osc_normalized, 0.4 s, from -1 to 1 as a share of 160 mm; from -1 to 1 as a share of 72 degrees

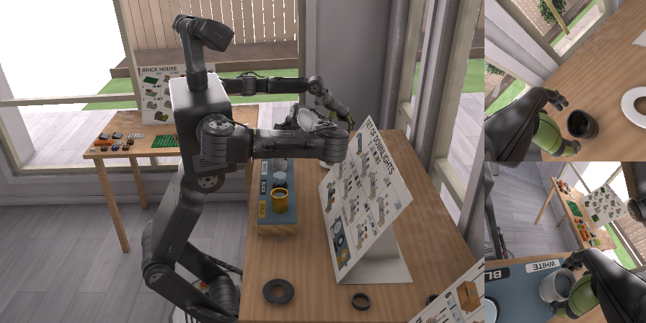R 301 112 944, 0 -2 -100, -49 87 -2, 62, tips 15 8 124, 23 85 125, 7 85 126, -10 40 66, -21 39 60. L 615 265 916, 0 1 -100, -90 43 0, 66, tips 15 -7 125, 24 -88 126, 6 -87 126, -10 -40 66, -22 -39 60. Base. Camera -52 -1200 1752, 13 84 -52, 98 -21 -8

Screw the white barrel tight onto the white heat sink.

[0.007, -0.009, 0.005, 0.003, 0.008, 0.625, -0.29, 0.000, 0.000, 0.000, 0.000, 0.000, 0.000, 0.000, 0.000, 0.000, 0.000, 0.000, 0.000, 0.000, 0.000, 0.000, 0.000, 0.002, -0.001, 0.000, 0.000, 0.000, -0.36, 0.000, 0.000, 0.000, 0.000, 0.000, 0.000, 0.000, 0.000, 0.000, 0.000, 0.000, 0.000, 0.000, 0.000, 0.000, 0.000, 0.000, 0.000]
